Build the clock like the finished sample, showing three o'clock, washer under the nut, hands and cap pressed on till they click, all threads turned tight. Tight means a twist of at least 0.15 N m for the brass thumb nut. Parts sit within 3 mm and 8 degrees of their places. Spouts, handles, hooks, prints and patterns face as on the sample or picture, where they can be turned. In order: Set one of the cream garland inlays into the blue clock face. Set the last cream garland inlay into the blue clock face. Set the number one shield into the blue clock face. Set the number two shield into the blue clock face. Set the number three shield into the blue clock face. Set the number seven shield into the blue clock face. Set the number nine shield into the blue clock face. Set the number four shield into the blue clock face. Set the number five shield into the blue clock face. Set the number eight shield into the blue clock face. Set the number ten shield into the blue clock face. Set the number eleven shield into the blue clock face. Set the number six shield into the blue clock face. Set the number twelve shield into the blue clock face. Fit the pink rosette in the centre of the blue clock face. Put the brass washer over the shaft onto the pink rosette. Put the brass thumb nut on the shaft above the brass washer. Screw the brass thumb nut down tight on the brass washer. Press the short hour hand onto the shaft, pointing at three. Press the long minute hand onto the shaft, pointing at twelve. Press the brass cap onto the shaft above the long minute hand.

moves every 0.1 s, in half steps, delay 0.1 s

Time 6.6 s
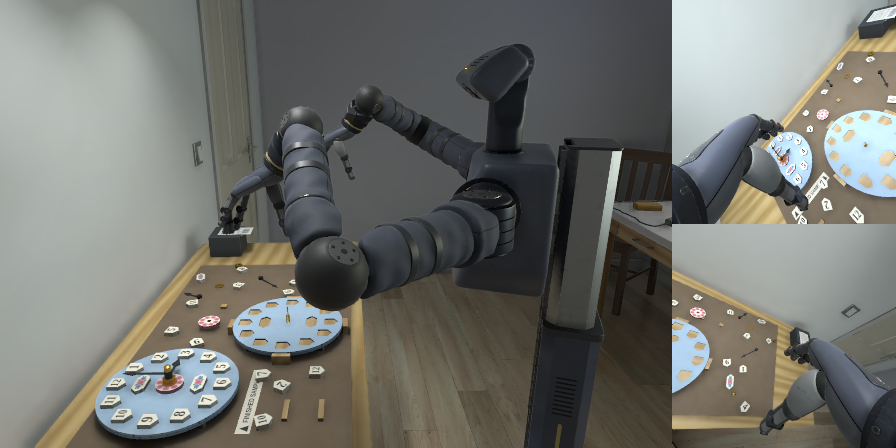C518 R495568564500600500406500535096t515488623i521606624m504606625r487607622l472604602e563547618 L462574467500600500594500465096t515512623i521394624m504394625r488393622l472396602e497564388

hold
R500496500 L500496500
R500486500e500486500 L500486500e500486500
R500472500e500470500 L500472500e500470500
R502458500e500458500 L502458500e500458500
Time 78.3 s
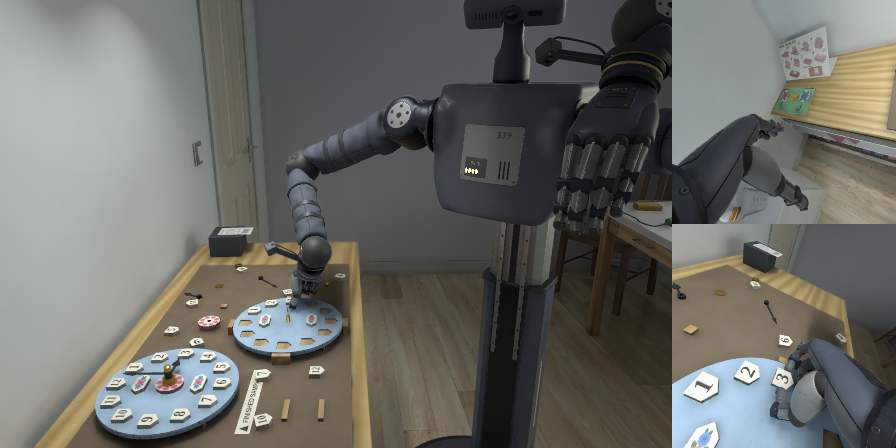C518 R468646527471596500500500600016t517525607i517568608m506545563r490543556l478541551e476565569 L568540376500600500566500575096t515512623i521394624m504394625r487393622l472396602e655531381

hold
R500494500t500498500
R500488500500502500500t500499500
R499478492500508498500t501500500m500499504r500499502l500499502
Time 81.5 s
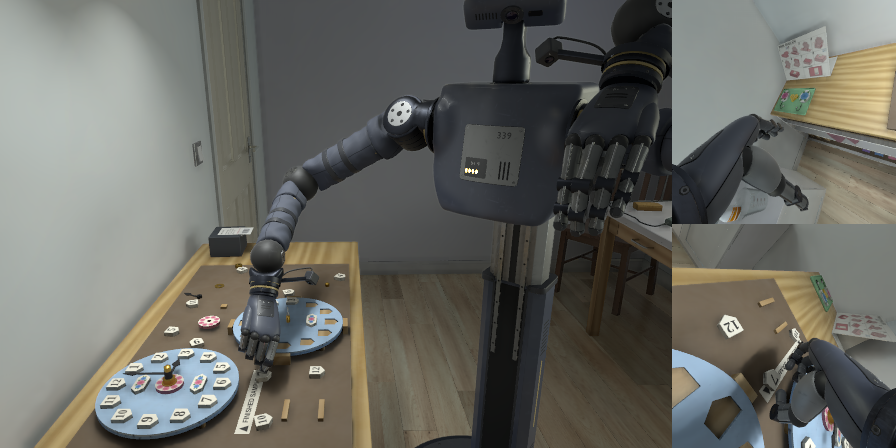C518 R458644455472596494523500403019t517523607i517570608m506544574r490540566l479539560e475573557 L568540376500600500566500575096t515512623i521394624m504394625r488393622l472396602e655531381

hold
hold
R502500500
hold
hold
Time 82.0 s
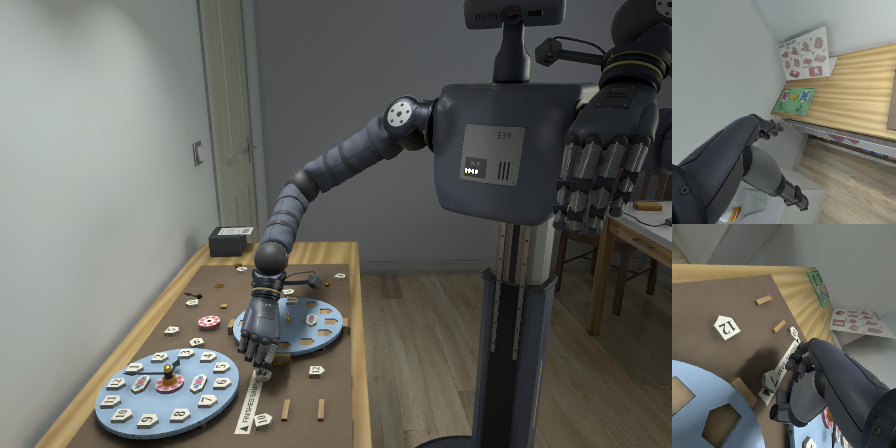C518 R458644455471596494520500402019t517523607i517570608m506544574r490540566l479539560e476575556 L568540376500600500566500575096t515512623i521394624m504394625r488393622l472396602e655531381

hold
R500504500
R500508500
R502516502
R502522502500498500500
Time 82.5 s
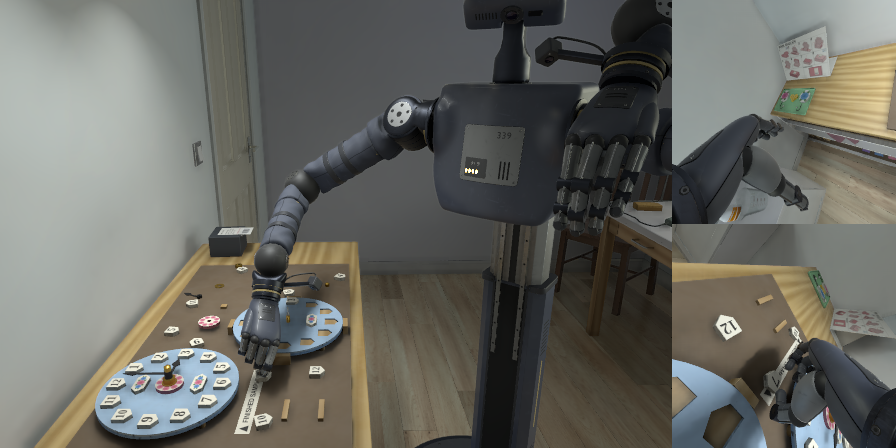C518 R458645455471596494520500402019t517523607i517570608m506544574r490540566l479539560e476575556 L568540376500600500566500575096t515512623i521394624m504394625r488393622l472396602e655531381

R500522500
R500520500t501504500i501495500
R500516500t501505500
R500508500i501494500
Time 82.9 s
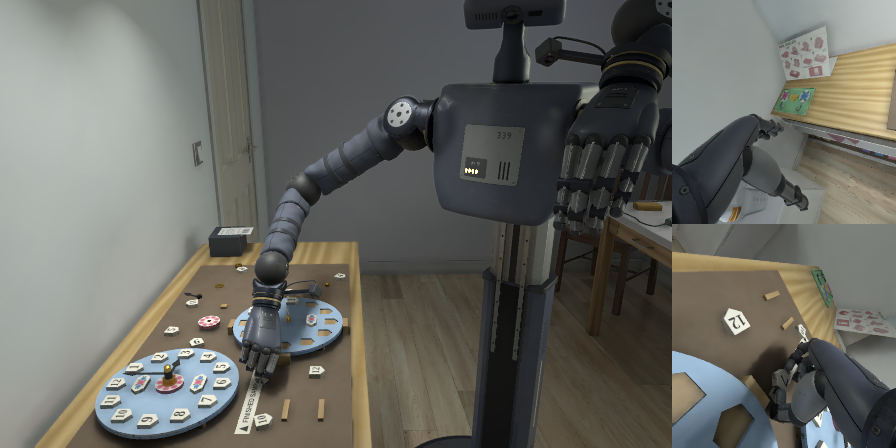C518 R458650455471596493521500402016t517525607i517568608m506544574r490540566l479539560e477577555 L568540376500600500566500575096t515512623i521394624m504394625r488393622l472396602e655531381

R500502500t500500499
Rt500500499i500498498
Rt500503498i500496497m500500497r500500498l500500498
Rt501506498i501495497r500500497l501500497
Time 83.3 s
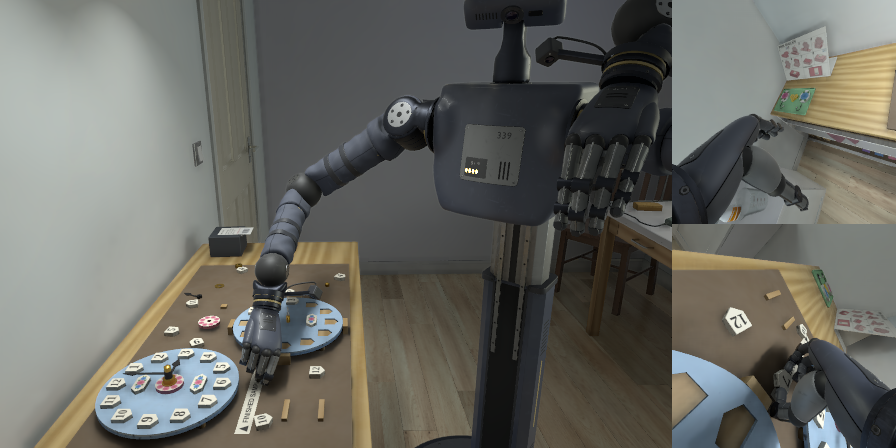C518 R458651455471596493521500402014t517525606i518565608m506544574r490540566l479539560e477577555 L569540376500600500566500575096t515512623i521394624m504394625r488393622l472396602e655531381

Rm500500497
Ri501493498m500500497r500500497l501501497
Rm500500497r500500497
Rm500500497l500500498
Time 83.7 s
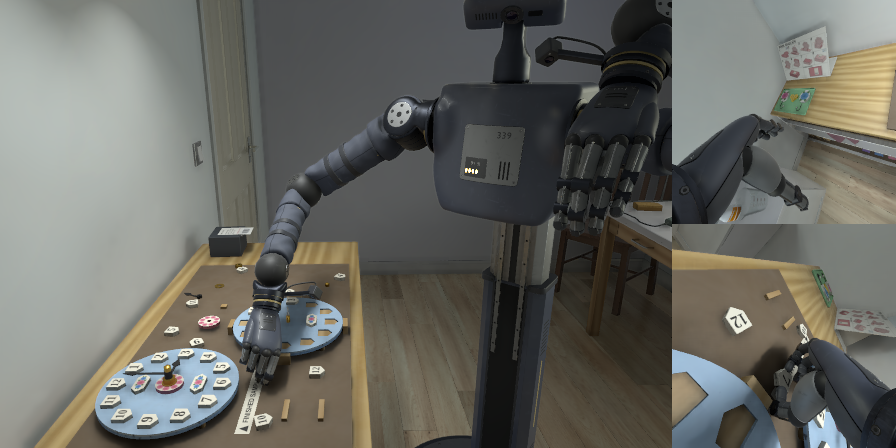C518 R458651455471596493521500402013t518527606i518566607m506544570r491540563l479540557e477577555 L568540376500600500566500575096t515512623i521394624m504394625r488393622l472396602e655531381

Rt500505498m500500497r500500497l500500498
R500496500
R500488500m500500497r500501497l500500498
R504474503
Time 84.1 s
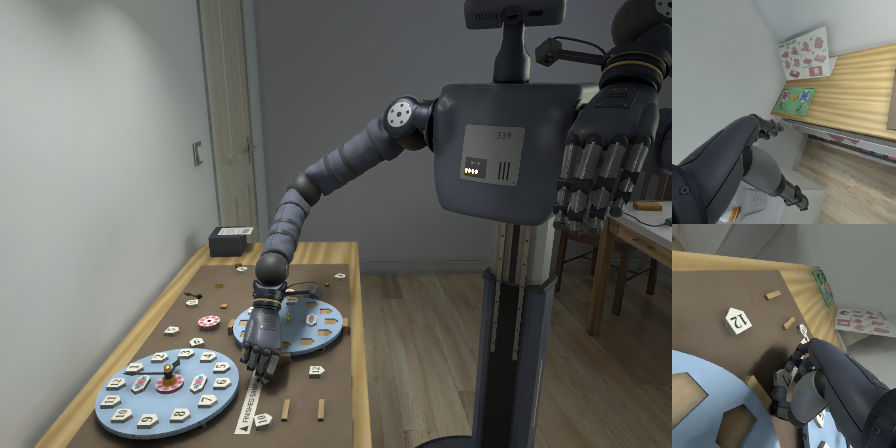C518 R458650455471596493521500402013t518527606i517566608m506544566r491540559l479540554e477577555 L568540376500600500566500575096t515512623i521394624m504394625r488393622l472396602e655531381

R510464510500502500500m500500497l500501498
R526464529502506500500m500501498r499501499
R541468547500508500500
R558478565500512500500
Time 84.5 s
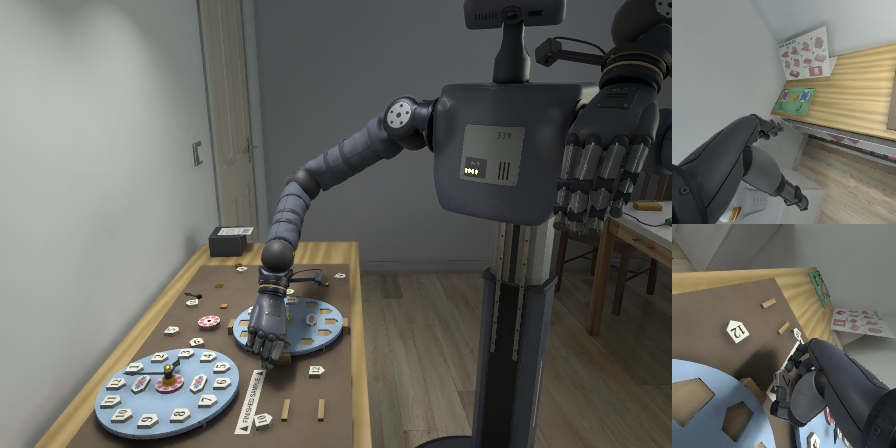C518 R462643459471596495518500402013t518527607i517566608m506545563r490541557l479541552e476574559 L568541375500600500566500575096t515512623i521394624m504394625r488393622l472396602e655531381

R568488577500514500500r500501499l500501499
R573498581500514500500
R574502579500514498500
R569506573500514498500
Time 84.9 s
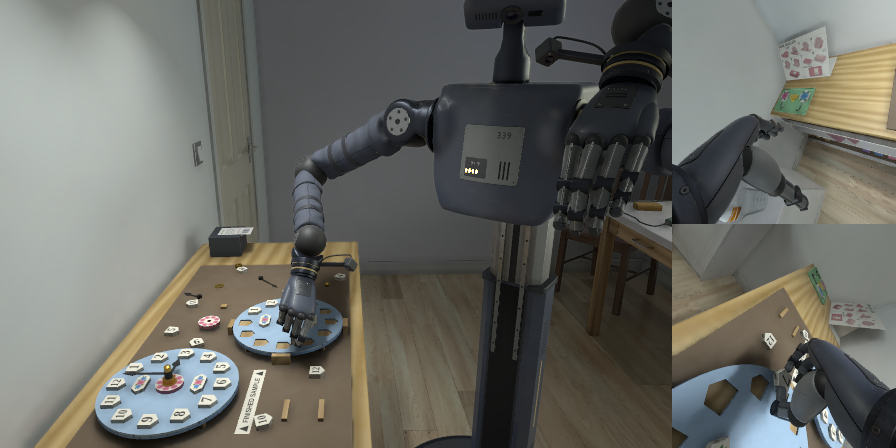C518 R477641476470595497509500400013t518527607i517566608m506545563r490542556l478542551e481569574 L568540376500600500566500575096t515512623i521394624m504394625r488393622l472396602e655531381

R558508563500512500500
R541508546502510500500e513484529
R526506529502506500500
R512504514
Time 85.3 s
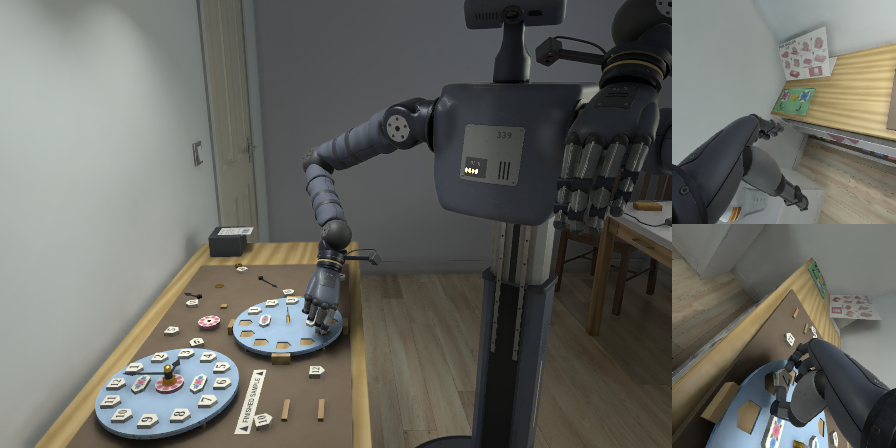C518 R488642487470596500500500400013t518527607i517566608m506545563r490542556l478542551e486565584 L569540376500600500566500575096t515512623i521394624m504394625r488393622l472396602e655531381

hold
hold
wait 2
R498504500
R498508500
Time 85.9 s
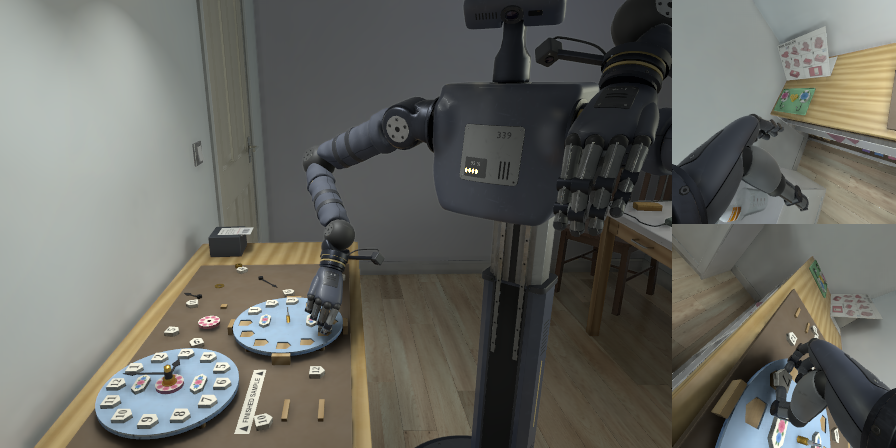C518 R489642489470595500500500400013t518527607i517566608m506545563r490542556l478542551e486564585 L568540376500600500566500575096t515512623i521394624m504394625r488393622l472396602e655531381

R498510500500500498500
R500508500
R502506500
R502506500
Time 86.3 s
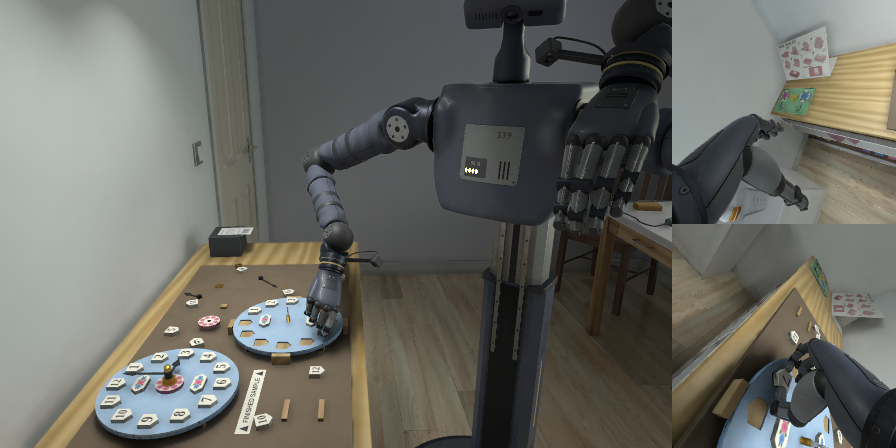C518 R489644488471596500500500400013t518527607i517566608m506545563r490542556l478542551e487565584 L568540376500600500566500575096t515512623i521394624m504394625r488393622l472396602e655531381

hold
hold
hold
R500500500t500503499i501496499
R500502500t501500500i500499500
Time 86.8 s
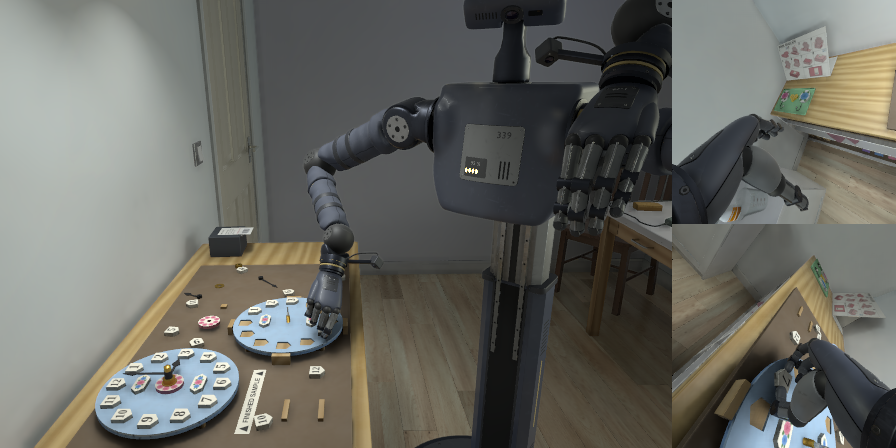C518 R489645488471596500500500400013t518527607i517566608m506545563r490542556l478542551e487566584 L568540376500600500566500575096t515512623i521394624m504394625r488393622l472396602e655531381

Rt500498500i500502500
Rt499497500i499503500
Rt499496500i499504500
hold
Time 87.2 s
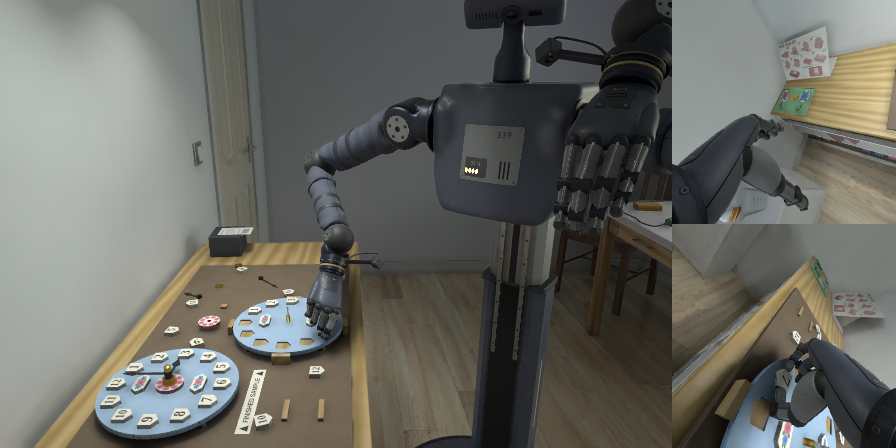C518 R489645488471596500500500400017t517525607i517568608m506545563r490542556l478542551e487566584 L568540376500600500566500575096t515512623i521394624m504394625r488393622l472396602e655531381

Ri500503500
hold
R500498500i500502500
R500492500
R496484499500502500500m500499502r500499502l500499501
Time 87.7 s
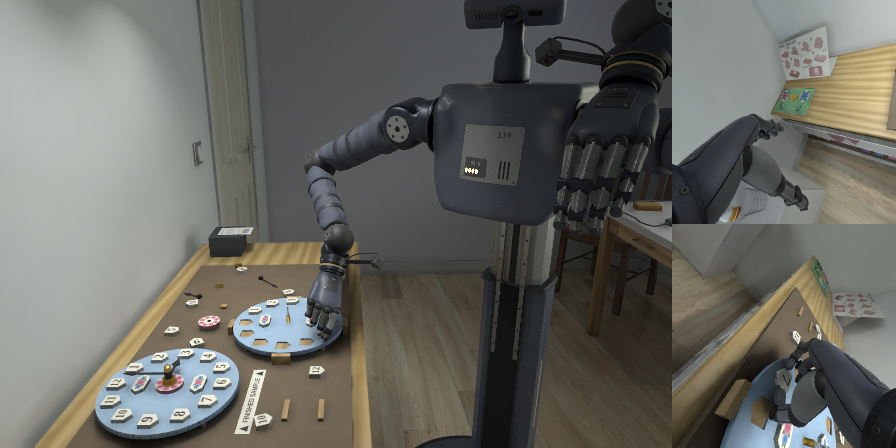C518 R489645489471596500500500400021t517522607i517571608m506545563r490542556l478542551e487566584 L568540376500600500566500575096t515512623i521394624m504394625r488393622l472396602e655531381

R484474499501506496500m500499506r500499504l500498504
R466464498499512492500t500501500i500499500l501497504
R444458497498522487500m500500506r500499507l501498505
R423458497499530484500m500500506r500499505l500500503
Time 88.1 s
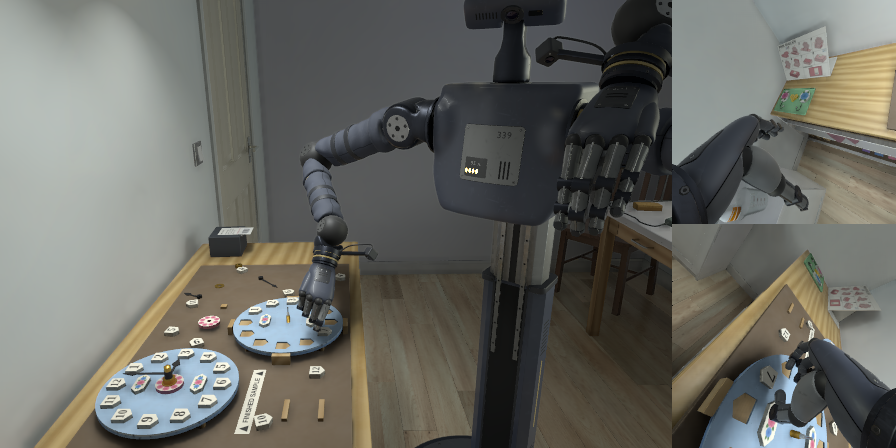C518 R484639488475597502493500400020t517523607i517571608m506544568r490541560l478539555e485561584 L569540376500600500566500575096t515512623i521394624m504394625r488393622l472396602e655531381

R409464497497536479500r500500504l500500503
R401474497493540479500m500500503r500500502
R397484499492542478500r500500502l500500502
R395492498492542478500
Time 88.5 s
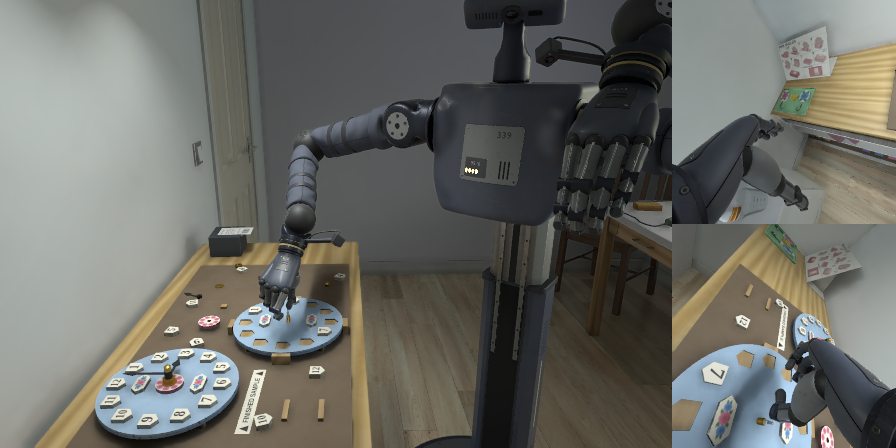C518 R465632488491600503466500406019t517523607i517571608m506544574r490540565l478539558e480553583 L568540376500600500566500575096t515512623i521394624m504394625r487393622l472396602e655531381

R395496498490542478500l501500501
R397502499487542480500
R399510499487542482500
R403520500487540484500
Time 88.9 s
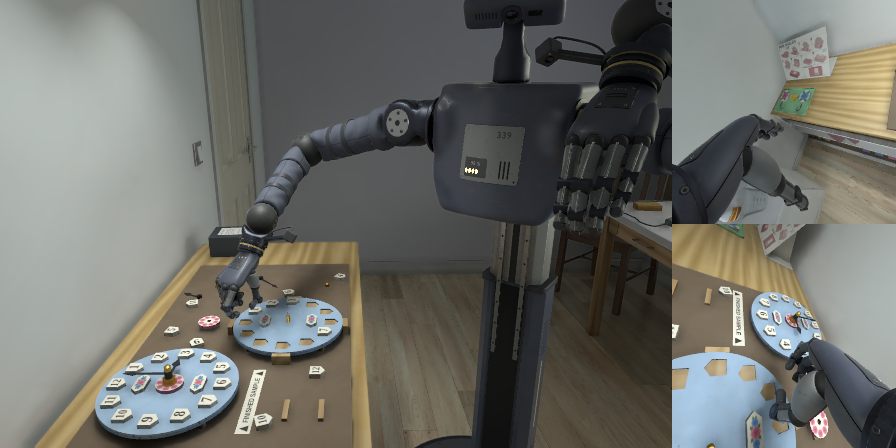C518 R443632488507600495439500421019t517523607i517571608m506544574r490540566l479539559e479554581 L568540376500600500566500575096t515512623i521394624m504394625r488393622l472396602e655531381

R407534500484538487500
R415544502486536489500
R427546502488530490500
R443540500489524494500
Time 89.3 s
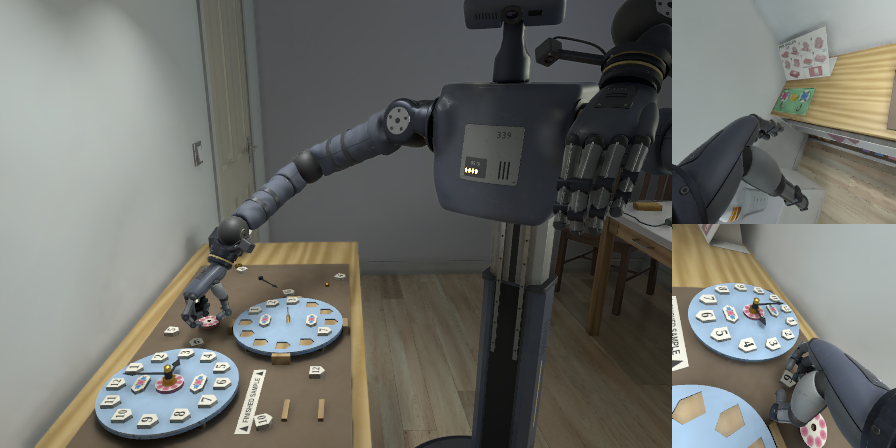C518 R424639487515597481419501441019t517523607i517571608m506544574r490540566l479539559e479565575 L568540376500600500566500575096t515512623i521394624m504394625r488393622l472396602e655531381

R464528500492516497500
R480516501496508499500
hold
hold
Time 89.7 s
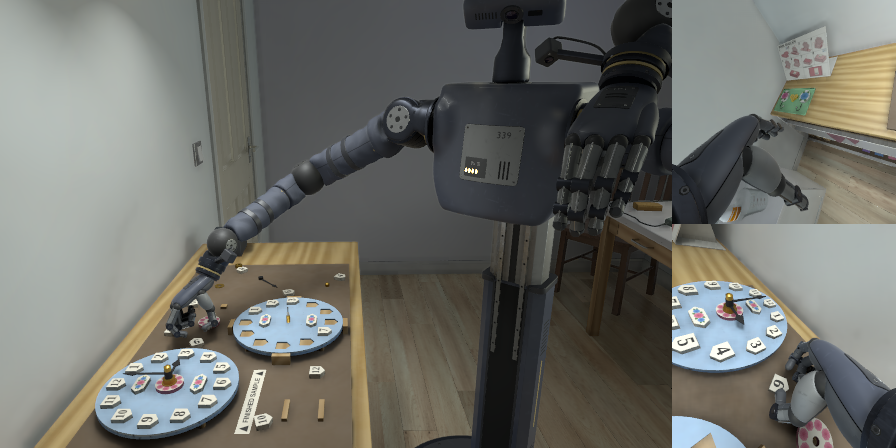C518 R416645487515595474414500449019t517523607i517571608m506544574r490540566l479539559e479571569 L568540376500600500566500575096t515512623i521394624m504394625r488393622l472396602e655531381

hold
hold
R500500500500502500500
hold
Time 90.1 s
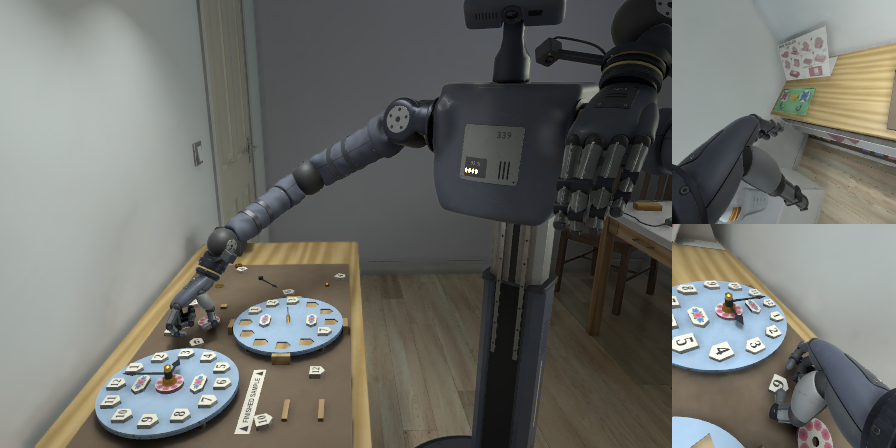C518 R416645487515596475414500449019t517523607i517571608m506544574r490540566l479539559e479572569 L568540376500600500566500575096t515512623i521394624m504394625r488393622l472396602e655531381

hold
R500504500
R500508500
R500514500
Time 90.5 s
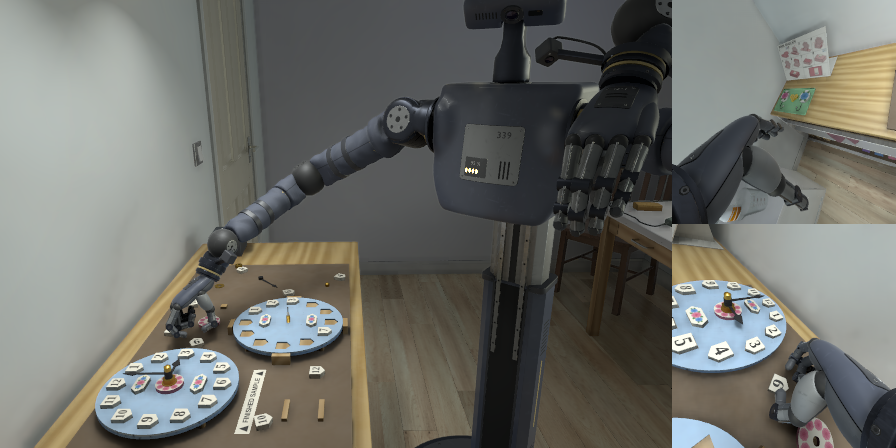C518 R416645487515596474414500450019t517523607i517571608m506544574r490540566l479539559e479572569 L568540376500600500566500575096t515512623i521394624m504394625r488393622l472396602e655531381

R500520500
R500524500
R500522500t500504500i500496500
R500516500t500505500i500495500
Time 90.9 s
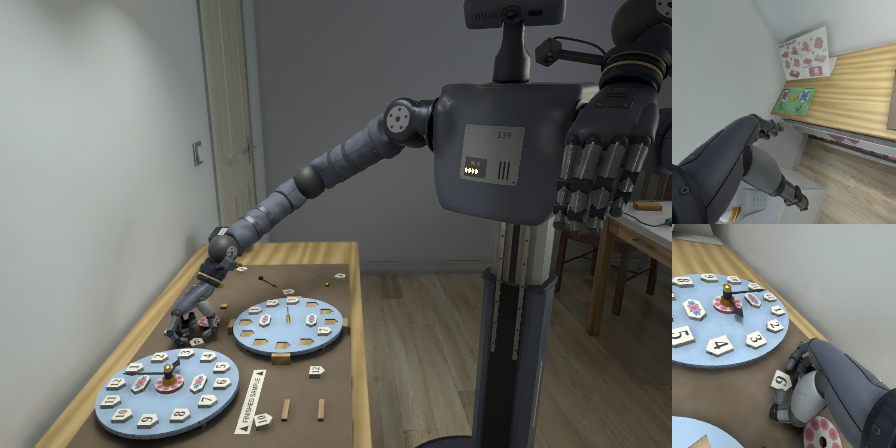C518 R416649487515596474414500450019t517523607i517571608m506544574r490540566l479539559e480574567 L568540376500600500566500575096t515512623i521394624m504394625r487393622l472396602e655531381

R500508500i500495500
Rt500501500i501495500
Rt500499499i500498499
Rt500502498i501496498m500500498r500500498l500500498
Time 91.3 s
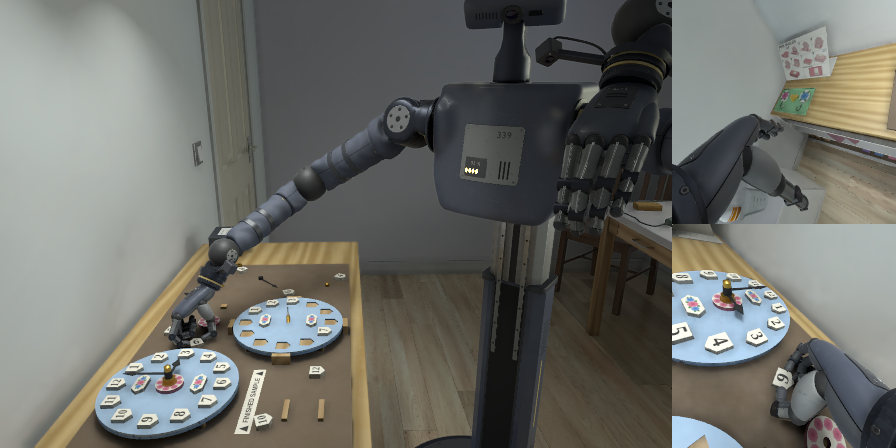C518 R416651487515596474414500450013t517526607i517566608m506544574r490540566l479539559e480575566 L569540376500600500566500575096t515512623i521394624m504394625r488393622l472396602e655530381

Rt500505497i501495497m500500497r500500497
Ri501496498m500500497l500500497
Rt501506498i501494498m500500497r500500497
Ri501493498m500500497r500500497l501501498
Rm500500497r500500497l501501498
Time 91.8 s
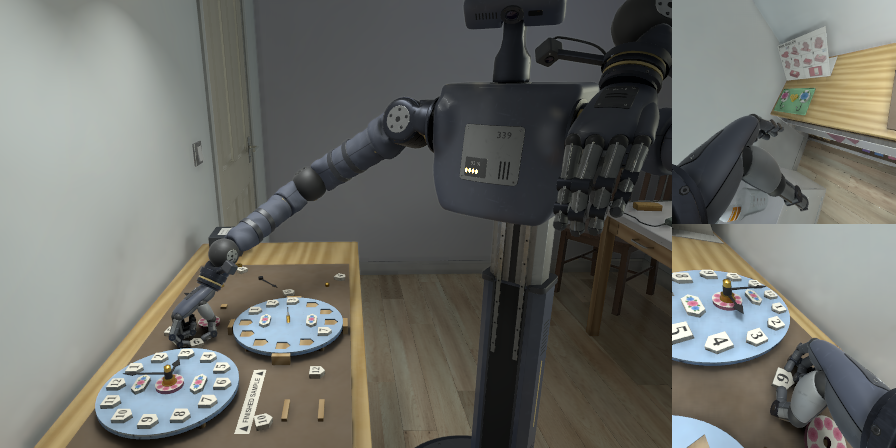C518 R416651487515596474414500450013t518527606i518566607m506544570r490540563l479539556e480575566 L568540376500600500566500575096t515512623i521394624m504394625r488393622l472396602e655531381

Rt500506498m500500497r500500497l500501498
R500496500
R502488500m500500497r500500497l500500498
R504478499500490500500
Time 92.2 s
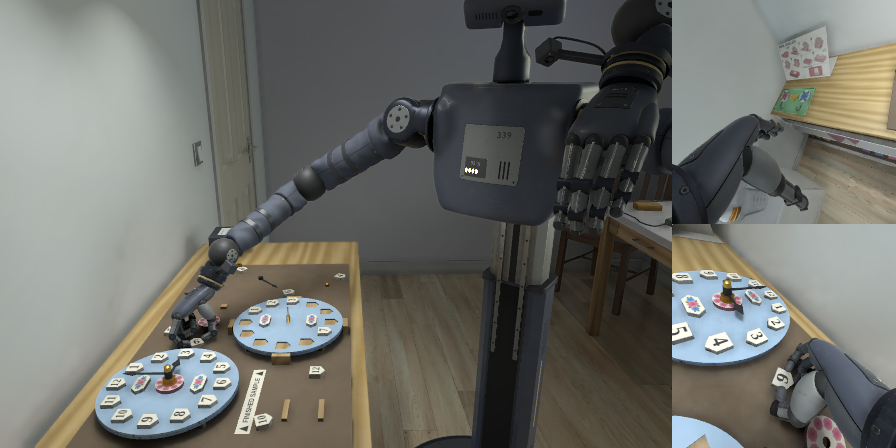C518 R416650487515596474414500450013t518527607i518566608m506544567r491540559l479541554e480575566 L568540376500600500566500575096t515512623i521394624m504394625r488393622l472396602e655531381

R509474497500478500500m500500497r500501498l500501498
R515476496500462500500
R521482495500448500500
R524484492500438500500m500501499r499501499l500501499
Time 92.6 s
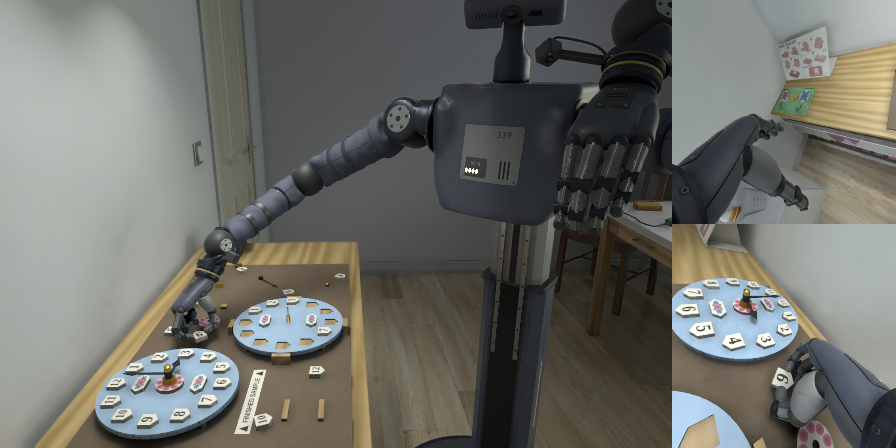C518 R419646487520596478426500433013t518527607i518566608m506544563r491541557l478541552e479572568 L569540376500600500566500575096t515512623i521394624m504394625r488393622l472396602e655531381

R526486490500432500500
R526486490500430500500
R528488491500430500500r500502499
R528490491500432500500
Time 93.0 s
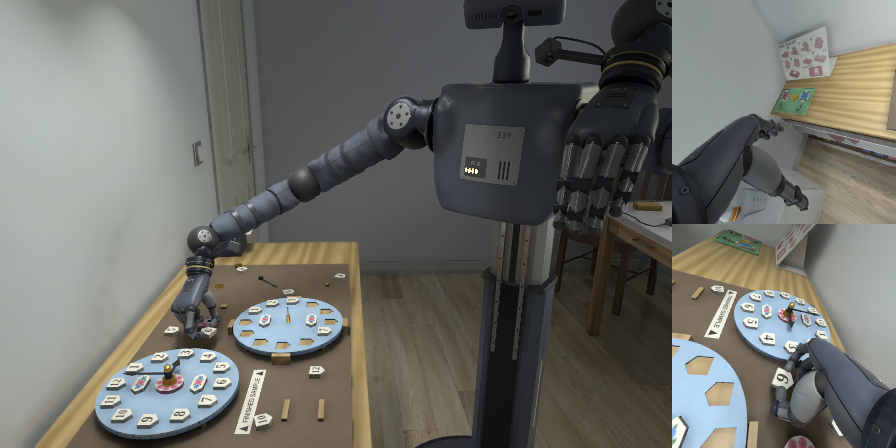C518 R425643485528596490467500406013t518527607i518566608m506545563r490541556l478542551e477575561 L568540376500600500566500575096t515512623i521394624m504394625r488393622l472396602e655531381

R530492491500432500500
R530494491500432500500
R530498493502430500500
R530498491502430500500
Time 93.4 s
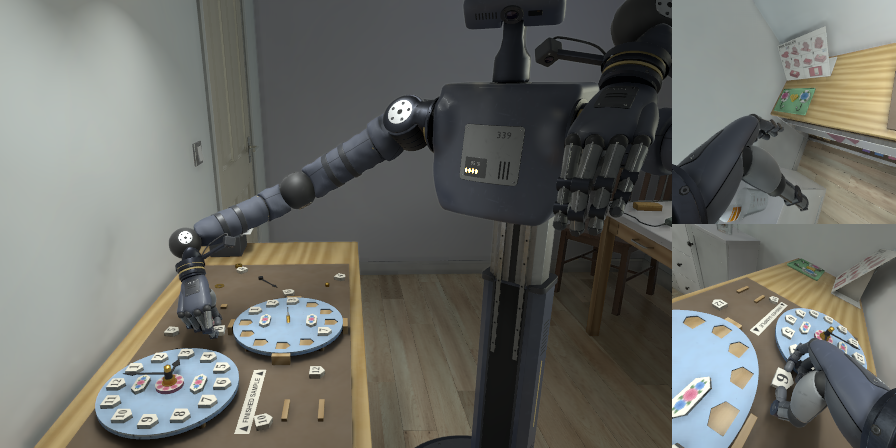C518 R431641484529596505517500401013t518527607i518566608m506545563r490543556l478542551e474575548 L568540376500600500566500575096t515512623i521394624m504394625r488393622l472396602e655531381

R530498491500432500500
R530500491500432500500
R532500493502432500500
R532500491502432500500
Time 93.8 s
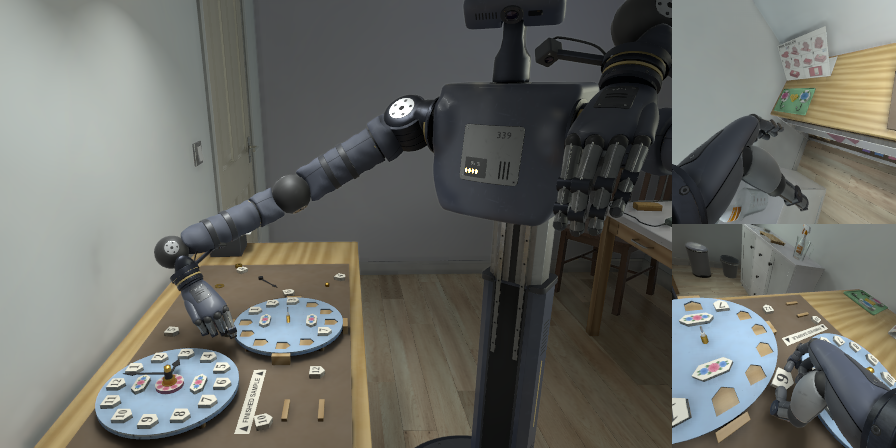C518 R437641482524596517558500419013t518527607i518566608m506545563r490543556l478542551e471574532 L568540376500600500566500575096t515512623i521394624m504394625r488393622l472396602e655531381

R532500493500432500500
R532500493500432500500
R532500493500432500500
R532500491500432500500e504498476
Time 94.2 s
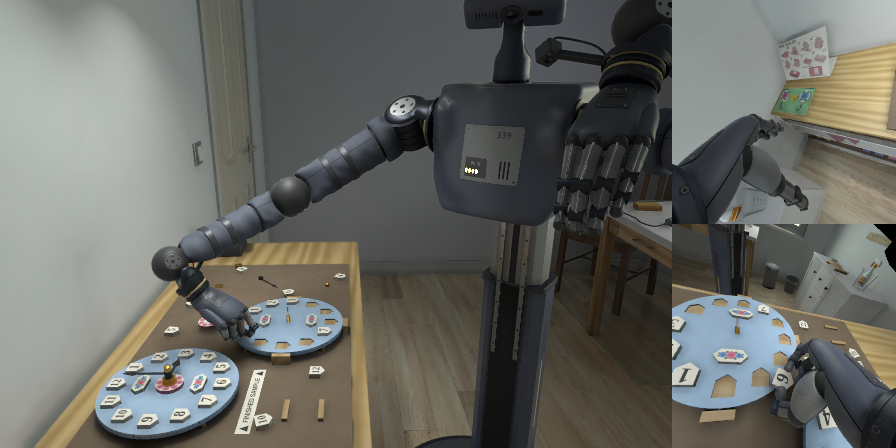C518 R444641481511596527593500463013t518527607i518566608m506545563r490543556l478542551e472572520 L568540376500600500566500575096t515512623i521394624m504394625r488393622l472396602e655531381

R534500494502432500500e503498484
R533500496502432500500e503504492
R534500494500432498500e503504496
R533500496500432498500e496494499
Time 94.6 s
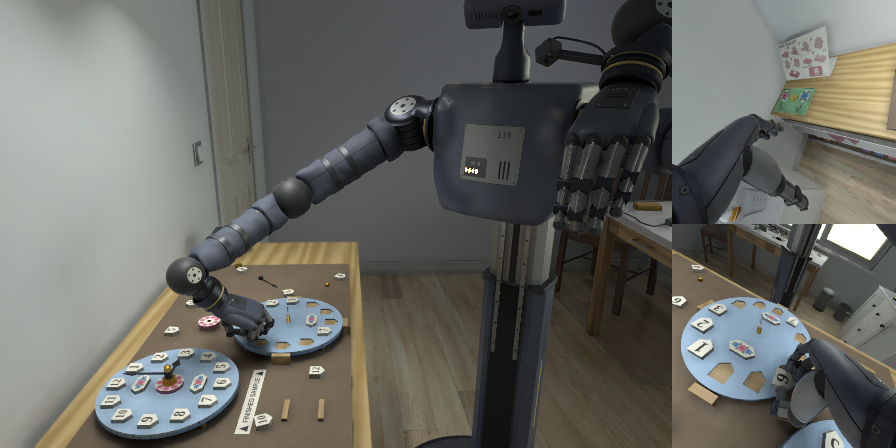C518 R450641480495596529599500514013t518527607i518566608m506545563r490543556l478542551e472573517 L568541376500600500566500575096t515512623i521394624m504394625r488393622l472396602e655530381

R531498495500434500500e488478500
R531502497500434500500e484470499
R531504497500434500500e485466495
R531504497500434500500e485464491
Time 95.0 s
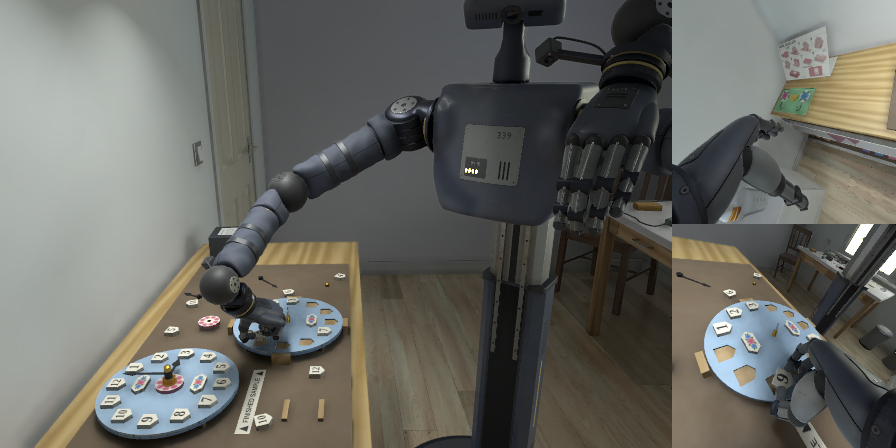C518 R456641478482596523579500561013t518527607i518566608m506545563r490543556l478542551e470569517 L568541376500600500566500575096t515512623i521394624m504394625r488393622l472396602e655531381

R533504497500432498500e489474492
R533504497500432498500e491476492
R531504497500434500500e493478493
R527504498500440500500e495484495
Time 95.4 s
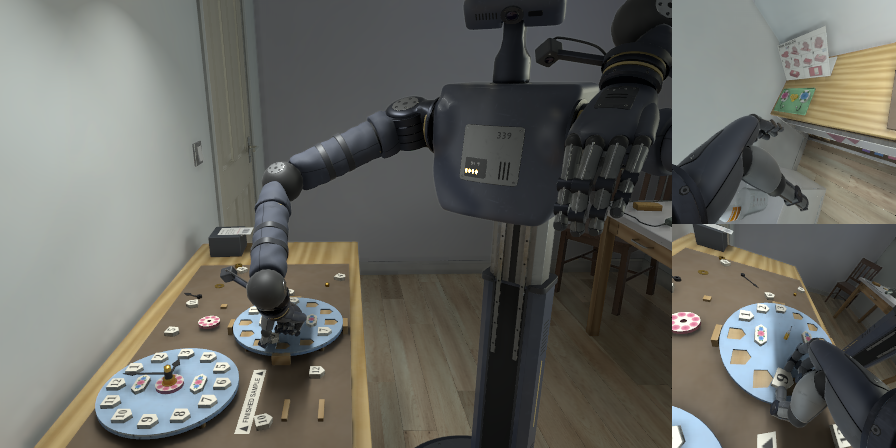C518 R463642477473596511540500592013t518527607i518566608m506545563r490543556l478542551e468563516 L568540376500600500566500575096t515512623i521394624m504394625r488393622l472396602e655531381

R524504500500446500500e496490497
R516502499500460500500e496488497
R511500498500476500500e499492496
Re499494496
